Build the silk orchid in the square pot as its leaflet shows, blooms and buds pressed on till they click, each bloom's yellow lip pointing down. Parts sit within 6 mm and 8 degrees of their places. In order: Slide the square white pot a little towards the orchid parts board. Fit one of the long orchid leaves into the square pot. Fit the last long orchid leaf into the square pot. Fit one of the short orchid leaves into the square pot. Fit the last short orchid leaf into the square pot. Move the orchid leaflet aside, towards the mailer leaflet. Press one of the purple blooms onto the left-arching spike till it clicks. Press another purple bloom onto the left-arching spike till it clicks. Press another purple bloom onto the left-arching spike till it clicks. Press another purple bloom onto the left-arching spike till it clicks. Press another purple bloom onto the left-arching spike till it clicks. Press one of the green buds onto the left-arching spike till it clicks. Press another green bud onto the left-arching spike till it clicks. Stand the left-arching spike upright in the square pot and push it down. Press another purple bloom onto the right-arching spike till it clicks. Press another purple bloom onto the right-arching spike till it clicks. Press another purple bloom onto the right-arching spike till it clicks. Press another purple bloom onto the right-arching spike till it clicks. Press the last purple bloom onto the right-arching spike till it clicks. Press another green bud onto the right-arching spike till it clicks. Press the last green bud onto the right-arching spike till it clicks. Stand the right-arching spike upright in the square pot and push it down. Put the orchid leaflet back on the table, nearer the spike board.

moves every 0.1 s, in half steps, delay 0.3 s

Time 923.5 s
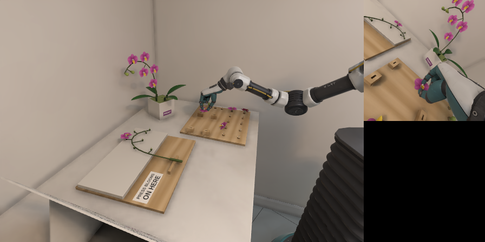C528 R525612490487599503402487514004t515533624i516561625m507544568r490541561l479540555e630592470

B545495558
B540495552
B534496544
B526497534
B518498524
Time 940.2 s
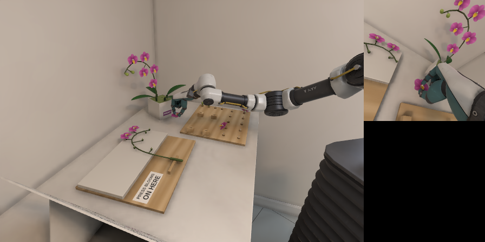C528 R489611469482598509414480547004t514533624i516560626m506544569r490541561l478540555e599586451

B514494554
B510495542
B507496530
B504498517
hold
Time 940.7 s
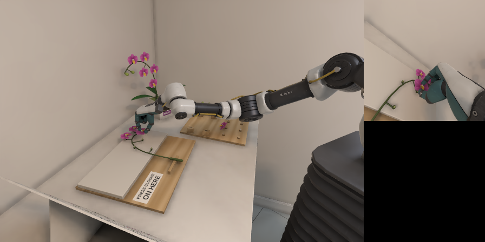C528 R459611429481598505406480526004t514533624i516560626m506544569r490541561l478540555e571586437

hold
hold
hold
hold
hold
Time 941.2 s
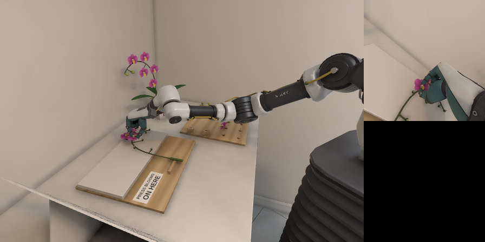C528 R457611426480598504405480524004t514533624i516560626m506544569r490541561l478540555e567586435

hold
hold
R503512500498506504500
R503526500500510508500
R503532500500510508500
R501522499
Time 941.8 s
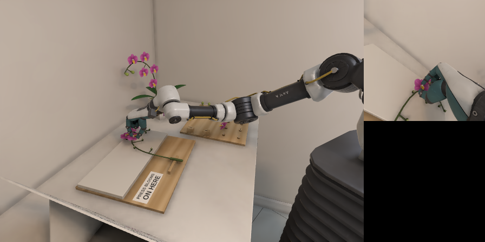C528 R457612426480598504406479526004t514533624i516560626m506544569r490541561l478540555e568586435

R501514499
R503510500
R503508500
R504508499
R503510497
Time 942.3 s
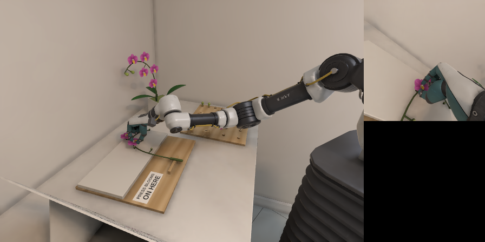C528 R457618426476597505408476530004t514533624i516560626m506544569r490541561l478540555e570590432

R503514497
R503514500
R503512500t502504500
hold
hold
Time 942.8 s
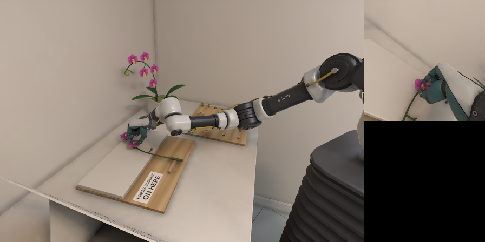C528 R457620426475597505408475530004t514533624i515560626m506544569r490541561l478540555e570591432

hold
R501512499
R501518499
hold
hold
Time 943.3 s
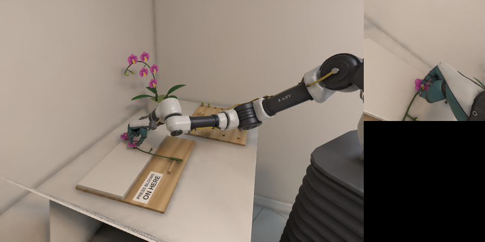C528 R457620426475597505408475530004t515533624i515560626m506544569r490541561l478540555e570591431

R503504500
R503498500
R501496499
hold
hold
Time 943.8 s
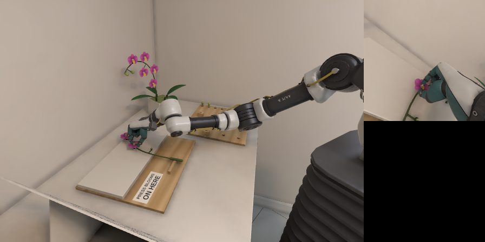C528 R457621426476597505408475530004t515533624i516560626m506544569r490541561l478540555e570591431

hold
Rt500502499i500497499
Rt500499500i500499500
Rt500498500i500502500
Rt500496500i499504500
Rt500494500i499507500m500500501r500500501l500500501
Rt500494500i499507500m500500502r500500502l500499502
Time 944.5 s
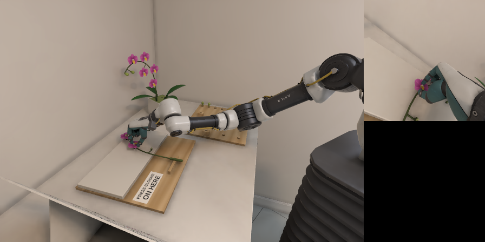C528 R457621426476597505408476530006t515531625i515561626m506544569r490541561l478540555e570591431

Rt500498500i500504500m500500502r500500503l501498503
Ri500501500m500500502l501499503
Rm500500502r500500502
Rm500500502r500500502
Rm500500502l500500501
Rm500500502
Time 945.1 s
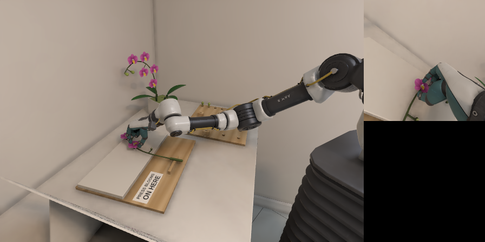C528 R457621426476597505408476530014t515526624i515568626m506544573r490540565l479539559e570591431

hold
R504494499t500495500i500505500
R506488500t500483500i500517500
R509480497t500483500
R513472488500506497500
R519470474503510492500
R526476455509516486500
R532482441513522482500
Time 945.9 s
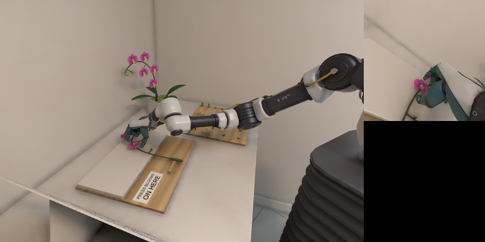C528 R457619426476597505408476530037t515511625i515583626m506544574r490540566l478539559e570591432

R537490432515526478500
R537492429515526478500
R537496432513526476500
R538498433515526478500
R538500433516528476500
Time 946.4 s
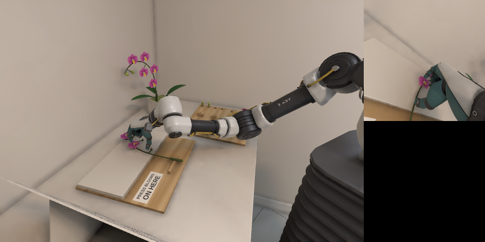C528 R466615412493598517412486545041t515508624i515584626m506544574r490540566l478539559e565597412

R537502432516526476500
R532502438513524479500
R528504448510520482500
R522506462509516486500
R518508472507510490500
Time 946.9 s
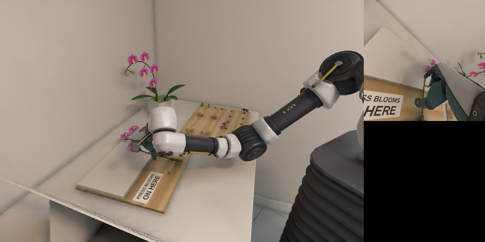C528 R474615398514595527421495561041t515508624i515584626m506544574r490540566l478539559e560596387

R510504485
hold
R503496500
hold
hold
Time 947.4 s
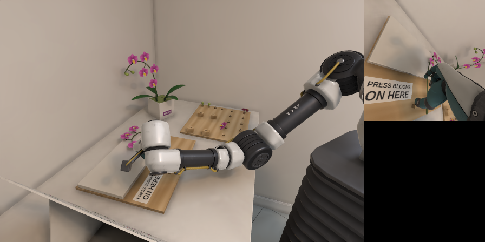C528 R478617391525592530427498568041t515508624i515584626m506544574r490540566l478539559e559594379

B500501498
B501502490
B502504480
B504506469
B505509458
B506510448
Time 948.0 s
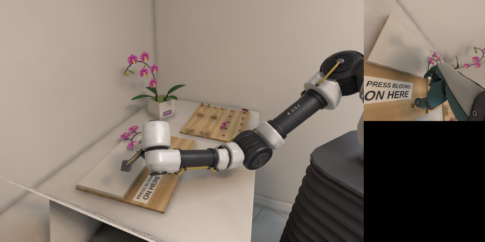C528 R479617395526592530429498570041t515508624i515584626m506544574r490540566l478539559e560594381

B506512441
B507513433
B508515427
B509515422
B510516420
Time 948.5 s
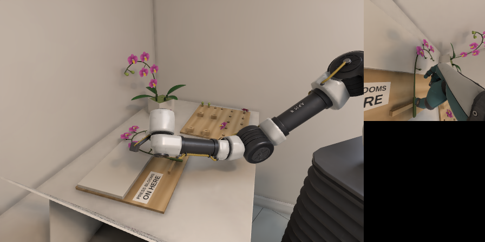C528 R490617420532592524444498583041t515508624i515584626m506544574r490540566l478539559e566594390

B510516418
B510517417
B509516418
B509515422
B508514427
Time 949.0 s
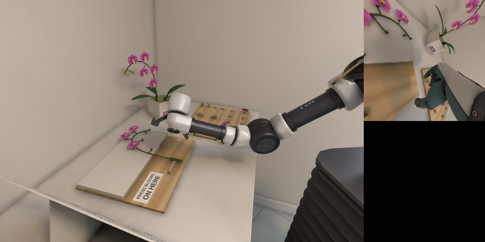C528 R511617450537592515467498594041t515508624i515584626m506544574r490540566l478539559e579594403

B507513434
B507512441
B506511448
B505509458
B503506468
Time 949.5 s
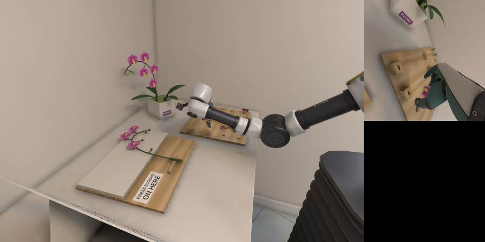C528 R541617474539592504494498600041t515508624i515584626m506544574r490540566l478539559e593594410

B502504479
B501502491
hold
hold
R502506494 B500500500
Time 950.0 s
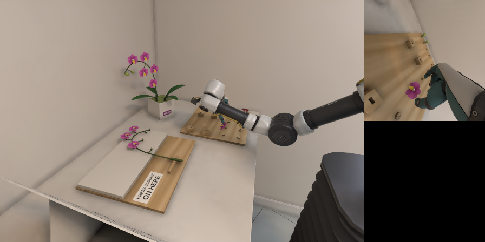C528 R557617482540592500506498600041t515508624i515584626m506544574r490540566l478539559e599594412

R503516492
R505524490500500502500
R505524490
R505524492
R508520495500498502500
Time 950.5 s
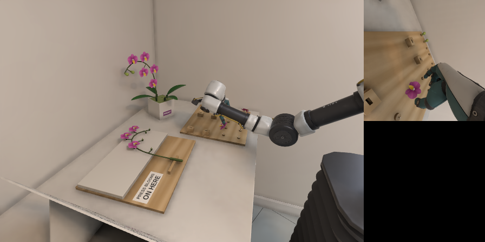C528 R557620481540592500506498600041t515508624i515584626m506544574r490540566l478539559e600595411

R508514497
R506508498
R504504498
hold
hold
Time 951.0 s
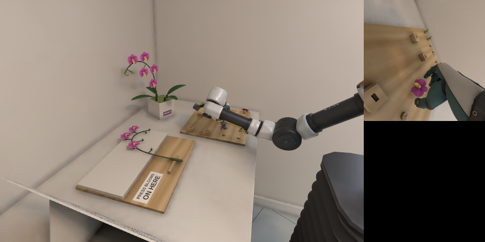C528 R558626480538592500505498600041t515508624i515584626m506544574r490540566l478539559e603598410

hold
Rt500505500i500496500
hold
Rt500505500
Rt501504500i500495500
hold
